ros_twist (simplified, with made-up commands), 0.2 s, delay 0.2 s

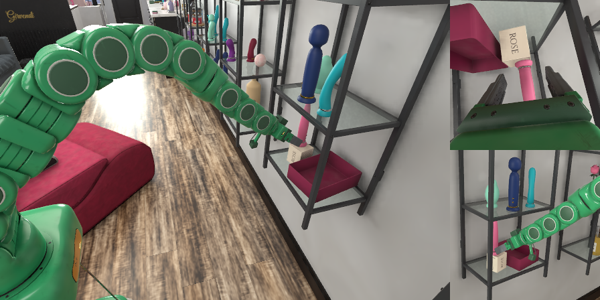R 919 180 916, 79 13 -60, -16 99 1, 81. Camera 410 -482 1416, 29 77 -57, 93 -36 0

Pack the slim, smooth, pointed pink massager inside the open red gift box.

twist: {linear: {x: 0.016, y: -0.001, z: -0.002}, angular: {x: 0.00, y: 0.00, z: 0.00}}
gripper: {position: 0.081}
